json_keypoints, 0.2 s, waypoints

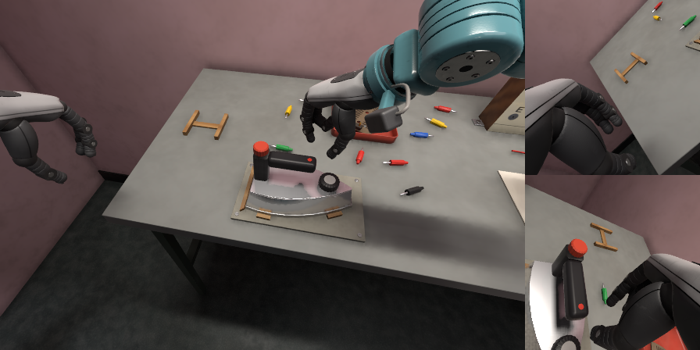R 496 -135 928, 0 -1 -100, 85 52 -1, 18, tips 15 24 124, 15 70 125, 6 44 74. L 485 245 941, 0 0 -100, -94 33 0, 38, tips 15 -20 124, 23 -73 125, 6 -73 126. Base. Camera 210 -8 1209, 63 -7 -77, -10 -99 0
{"right": {"points": [497.0, -133.7, 1048.0, 480.3, -145.1, 928.2, 512.6, -125.2, 927.8], "thumb": [15.2, 23.9, 124.1], "index": [15.3, 70.0, 125.3], "middle": [6.4, 43.6, 74.1]}, "left": {"points": [484.0, 245.0, 1060.5, 457.2, 254.9, 940.4, 511.9, 235.9, 940.6], "thumb": [15.0, -20.1, 124.1], "index": [23.3, -72.7, 125.4], "middle": [6.2, -73.4, 125.6]}, "base": [0.0, 0.0, 0.000]}

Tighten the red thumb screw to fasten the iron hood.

{"right": {"points": [542.1, -108.8, 1056.6, 530.4, -124.2, 936.7, 553.6, -94.5, 936.5], "thumb": [15.3, 23.6, 123.9], "index": [14.9, 69.5, 126.1], "middle": [6.4, 43.6, 74.2]}, "left": {"points": [484.7, 242.5, 1059.8, 458.2, 254.3, 939.8, 513.0, 234.9, 939.9], "thumb": [15.2, -20.2, 124.1], "middle": [5.5, -73.1, 125.6]}, "base": [-0.3, -0.4, 0.000]}
